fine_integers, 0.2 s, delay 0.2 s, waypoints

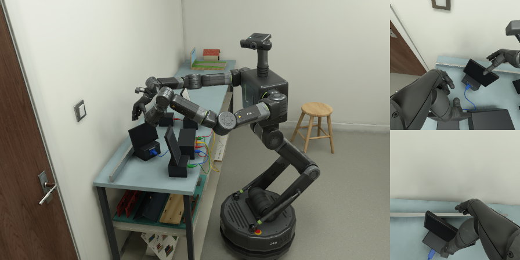R 711 -106 228, 10 31 -94, 62 -76 -18, 96, tips 15 -12 123, 21 103 125, 4 104 125, -13 104 122, -28 102 103. L 633 105 306, -33 -55 -77, -93 7 36, 14, tips 17 -27 107, 17 -67 108, 6 -44 74, -10 -40 66, -21 -39 59. Base. Camera 782 1662 1078, -19 -86 -47, -97 24 -5
71074,-10578,22825,-27075,-9223,-2927,9600,1503,-1228,12297,2076,10319,12504,422,10430,12549,-1252,10352,12216,-2801,10239,10334,63327,10512,30612,17737,-16953,1919,1366,1690,-2679,10670,1727,-6708,10769,596,-4383,7438,-969,-4008,6593,-2149,-3901,5914,0,0,0

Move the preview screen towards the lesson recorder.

71314,-9607,20825,-27018,-9309,-2940,8737,1506,-367,12445,2066,9679,12570,426,9576,12538,-1250,9657,12162,-2801,10039,10434,63349,10616,30604,17738,-16951,1916,1391,1693,-2673,10671,1707,-6766,10721,578,-4373,7493,-970,-4010,6607,-2104,-3893,5758,8,-12,-12
